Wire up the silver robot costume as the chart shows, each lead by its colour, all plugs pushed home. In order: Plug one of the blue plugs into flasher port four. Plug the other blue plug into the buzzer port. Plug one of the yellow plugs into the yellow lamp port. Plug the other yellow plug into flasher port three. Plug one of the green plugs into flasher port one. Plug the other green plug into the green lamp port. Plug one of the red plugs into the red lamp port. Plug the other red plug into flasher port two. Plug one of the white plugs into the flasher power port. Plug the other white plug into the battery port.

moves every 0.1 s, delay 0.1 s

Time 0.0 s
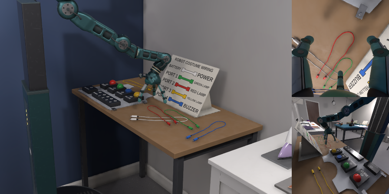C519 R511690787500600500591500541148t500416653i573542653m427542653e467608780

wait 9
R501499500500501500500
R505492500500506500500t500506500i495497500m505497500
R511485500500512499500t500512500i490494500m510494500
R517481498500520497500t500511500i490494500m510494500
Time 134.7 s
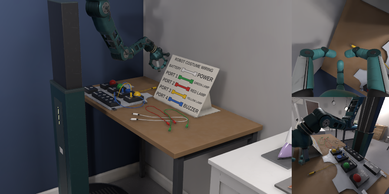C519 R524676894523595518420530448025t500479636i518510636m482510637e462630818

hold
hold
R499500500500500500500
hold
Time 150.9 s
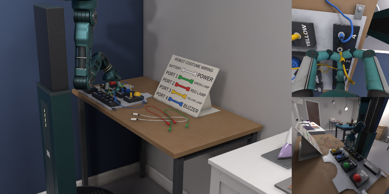C519 R447694812500600500401500484006t500492633i512507638m489506638e416654747

Rt500503497i489492491m511492491
Ri489492491m511492491
Ri489492491m511492491
Ri489492492m511492492
Ri489492492m511491492
Ri489492492m511491492
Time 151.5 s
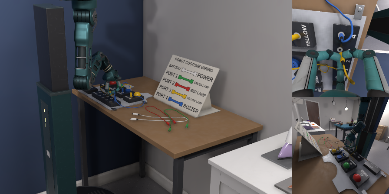C519 R447694812500600499401500484006t500492632i512507638m489506638e416654748

Ri489492492m511491492
R500500500500500501500i489492492m511491491
R501502500501500504500i489491492m511491491
R502503500501500507500i489491492m511491491
R503504500501500510500i489491492m510491491
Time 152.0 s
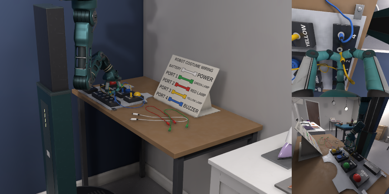C519 R447694812497600500401497484006t500492632i512507638m490506638e416654748

R504505501501500511500i489491492m510491491
R503505501501500508500i489491492m510491491
R501505500i489491492m510491491
R500505499i489491492m510491491
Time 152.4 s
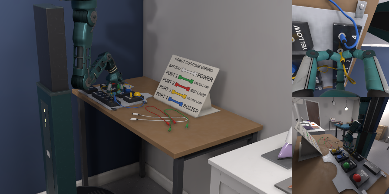C519 R448696813484599501403484484006t500492632i512507638m490506638e414654751

R500505499i489491492m510491491
R500505500i489491492m510491492
R499506500i489491492m510491492
Ri489491492m510491492
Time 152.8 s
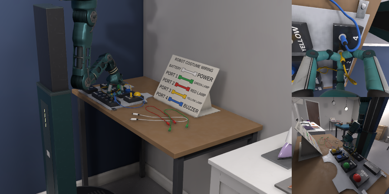C519 R448697812483599502403484484006t500492632i512507638m490506638e413654751

R500504500i489491492m510491492
R500504500i489491492m510491492
Ri489491492m510491492
Rt500504498i488490490m512489490
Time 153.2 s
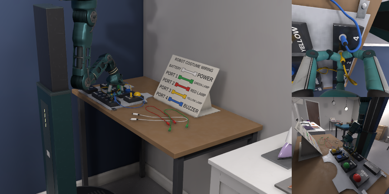C519 R448698812483599502403484484006t500492632i512507638m490506637e413654751

R501505500499500503500t500507496i484488486m515487486
R502507500499500505500t500507495i483487485m516487485
R502509500499500504500i483487486m516487485
R501510500i483487486m516487485
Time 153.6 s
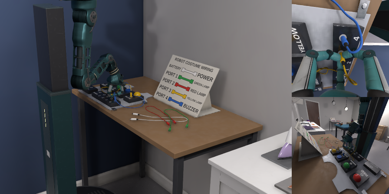C519 R449698812480598501403480484006t500492631i512507638m489506637e413654753

R500508500i483487486m516487485
Rt500506497i481489484m519489484
hold
hold
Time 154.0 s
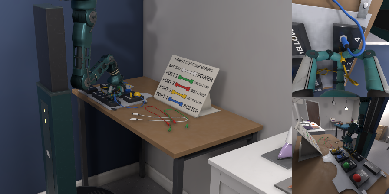C519 R448699812479598501404479484006t500492631i512507638m489506637e413654753

R500503500t500503499i489494493m510494493
R500501500t500499500i499500500m501500500
R500500500i501500500m499500500
Rt500498500i501501500m499501500
Rt500497500i501501499m498501499
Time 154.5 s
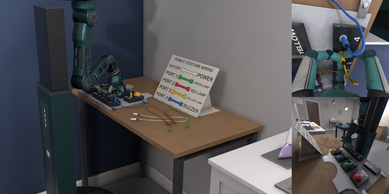C519 R449699813479598501404479484009t500491631i514508638m488507638e413655753

Rt500497500i502501499m498501499
Ri503502500m497502500
hold
Rt500497502i501501500m498501500
Rt500496503i500500499
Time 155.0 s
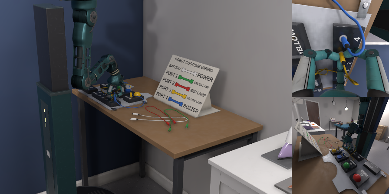C519 R448699812479598501404479484015t500488631i516509638m485508637e413654753

Rt500496504i499499499
Rt500497503
hold
hold
R500492500t500497501i502501500m498501500
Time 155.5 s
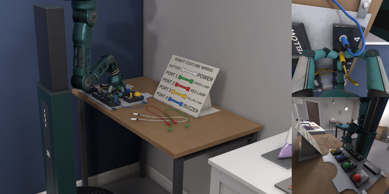C519 R448699812479598501404479484019t500483636i516509637m484509637e413654753

R500482500500501501500
R501468500501503501500t500497500m498501499
R503460499502508501500
R507466496506520501500
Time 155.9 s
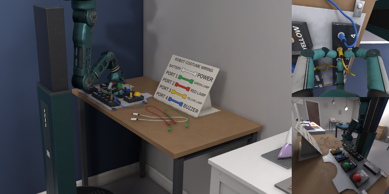C519 R449692812478598502403478486023t500480637i517510637m483510637e414655755

R512477493509532502500
R516486490510538503500
R519490489511540503500
R521494488511540503500
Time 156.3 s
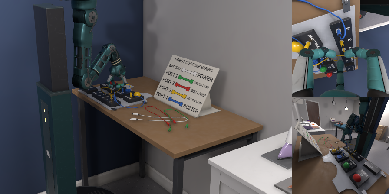C519 R454680810481595525408474529024t500479636i518510637m482510636e412655757

R522497487510540503500
R523500486509539502500
R523502485509539502500
R524504483509539502500
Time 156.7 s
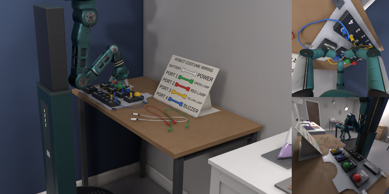C519 R463679806496590544434465566024t500479636i518510637m482510636e409654757

R524505482510540502500
R525506482510540502500
R526507482510539502500
R526508482510539502500
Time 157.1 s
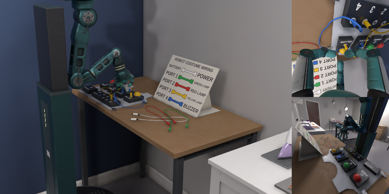C519 R475681798525582552487450586024t500479636i518510637m482510636e404654759

R526508481511540502500
R526507480512540502500
R527506480512539501500
R528505481512539501500
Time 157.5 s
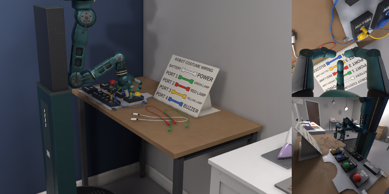C519 R486684790548576545530438573024t500479636i518510637m482510636e404654762

R528504481512539502500
R528503480512539502500
R528503479512539502500
R528503479513539502500
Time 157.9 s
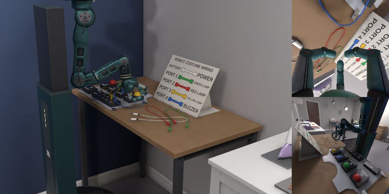C519 R498685782566571525563430533024t500479636i518510637m482510636e410655764

R528502479513539502500
R529501478513539502500
R529500478513539501500
R529500477512539501500
